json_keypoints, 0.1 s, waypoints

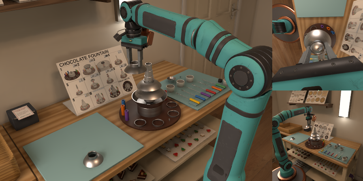R 510 -128 321, 0 1 -100, 100 0 0, 46. Camera -136 676 729, 56 -69 -47, -79 -61 -5
{"arm": {"points": [510.2, -128.9, 441.3, 477.6, -127.8, 321.2, 543.1, -127.8, 321.3]}}

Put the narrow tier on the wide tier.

{"arm": {"points": [507.1, -205.7, 451.3, 478.9, -205.8, 331.3, 535.1, -205.9, 331.3]}}
